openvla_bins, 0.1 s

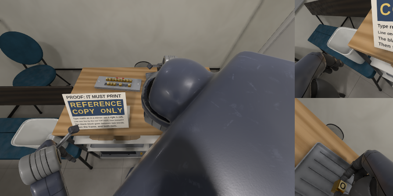R 85 -153 843, 0 58 81, -14 -80 58, 9, tips 15 29 124, 15 63 126, 6 44 67, -10 41 60, -22 40 54. L -353 230 502, 0 59 81, 88 38 -28, 96, tips 15 12 123, 21 -106 124, 4 -106 125, -13 -107 122, -28 -104 102. Base. Head -62 54. Camera 639, 0 -59 -81

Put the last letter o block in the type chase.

122 126 123 124 129 132 0 128 128 128 128 128 128 128 128 128 128 128 128 128 128 128 128 128 128 128 128 128 255 128 128 128 128 128 128 128 128 128 128 128 128 128 128 128 128 128 128 128 128
